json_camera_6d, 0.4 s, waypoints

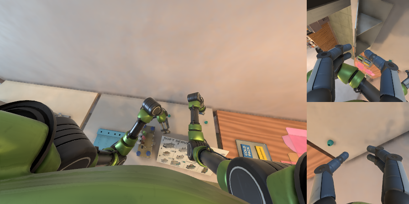R 381 80 910, 17 31 93, -77 -55 32, 43, tips 0 -31 145, 12 30 147, -12 29 146. L 92 177 669, 39 84 38, 20 -48 86, 30, tips 0 24 145, 12 -23 146, -12 -23 146. Base. Camera 975, 0 -51 -86
{"right": {"position": [0.381, 0.080, 0.910], "rotation": [-0.610, 0.777, -0.152, -0.774, -0.545, 0.321], "gripper": 0.043, "thumb": [0.000, -0.031, 0.145], "index": [0.012, 0.030, 0.147], "middle": [-0.012, 0.029, 0.146]}, "left": {"position": [0.092, 0.177, 0.669], "rotation": [-0.900, 0.261, 0.350, 0.196, -0.476, 0.857], "gripper": 0.030, "thumb": [0.000, 0.024, 0.145], "index": [0.012, -0.023, 0.146], "middle": [-0.012, -0.023, 0.146]}, "base": [0.000, 0.000, 0.000]}

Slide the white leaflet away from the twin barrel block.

{"right": {"position": [0.380, 0.080, 0.909], "rotation": [-0.610, 0.778, -0.150, -0.774, -0.545, 0.322], "gripper": 0.043, "thumb": [0.000, -0.031, 0.145], "index": [0.012, 0.030, 0.147], "middle": [-0.012, 0.029, 0.146]}, "left": {"position": [0.076, 0.197, 0.675], "rotation": [-0.900, 0.261, 0.350, 0.196, -0.476, 0.857], "gripper": 0.030, "thumb": [0.000, 0.024, 0.146], "index": [0.012, -0.023, 0.146], "middle": [-0.012, -0.023, 0.146]}, "base": [0.000, 0.000, 0.000]}
